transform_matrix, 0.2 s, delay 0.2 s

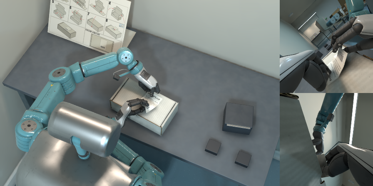R 500 1 920, 75 -62 -22, 31 4 95, 11, tips 15 34 125, 21 61 125, 4 60 126. L 578 9 895, -1 -21 -98, 4 98 -21, 0, tips 21 -44 80, 17 -48 125, 6 -44 74. Base. Camera -263 -436 2454, 45 27 -85, 50 -87 -1
right matrix: 0.584 0.312 0.750 0.500 0.780 0.039 -0.624 0.001 -0.224 0.949 -0.221 0.920; gripper: 0.011; thumb: 0.015 0.034 0.125; index: 0.021 0.061 0.125; middle: 0.004 0.060 0.126
left matrix: -0.999 0.040 -0.009 0.578 0.041 0.978 -0.207 0.009 0.000 -0.207 -0.978 0.895; gripper: 0.000; thumb: 0.021 -0.044 0.080; index: 0.017 -0.048 0.125; middle: 0.006 -0.044 0.074
base: 0.000 0.000 0.000

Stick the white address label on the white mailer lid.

right matrix: 0.584 0.312 0.749 0.500 0.780 0.039 -0.624 0.002 -0.224 0.949 -0.221 0.920; gripper: 0.012; thumb: 0.015 0.033 0.124; index: 0.021 0.060 0.125
left matrix: -0.999 0.039 -0.009 0.578 0.041 0.978 -0.207 0.014 0.001 -0.207 -0.978 0.895; thumb: 0.022 -0.044 0.081; middle: 0.006 -0.044 0.075
